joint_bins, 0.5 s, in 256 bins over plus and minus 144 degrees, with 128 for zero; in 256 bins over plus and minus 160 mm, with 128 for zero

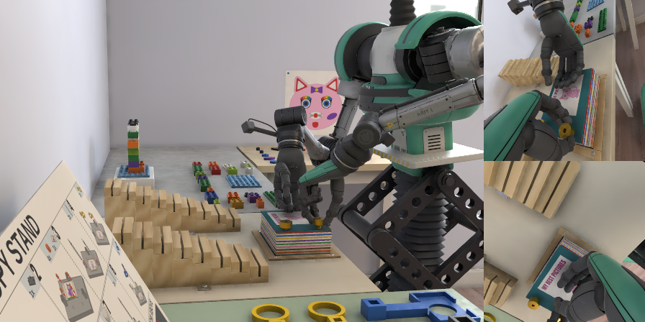R joints 21 4 -47 113 28 -89 153, 364 156 94, 14 93 -35, 0 -35 -94, 14, tips 15 32 124, 21 61 125, 4 62 125, -13 62 121, -28 64 110. L joints 76 102 -100 137 86 -30 -26, 313 252 77, 1 -2 -100, -61 80 -2, 16, tips 15 -33 123, 24 -63 125, 6 -65 124, -10 -43 56, -22 -42 51. Torso joints 246. Base. Camera 663 1334 391, -17 -97 -17, -99 17 1

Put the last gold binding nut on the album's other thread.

128 128 128 128 128 128 128 48 128 128 128 128 128 128 128 129 129 128 128 128 128 128 128 130 115 133 114 152 102 80 4 128 128 128 128 128 128 128 128 128 128 128 128 128 128 128 128 128 128 128
